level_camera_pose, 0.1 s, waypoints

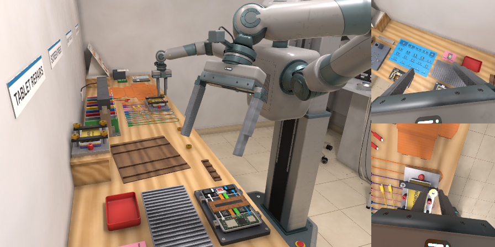R -159 544 1831, 0 100 0, 93 0 36, 37. L 55 258 526, -32 88 -36, -75 0 66, 128. Base. Camera 1361, 0 39 92, 100 -1 0
R460636708500600500593500536037 L514564381468588464425500566128 B500500500

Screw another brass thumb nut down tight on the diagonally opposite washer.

R460636708500600500543500590037 L514565381
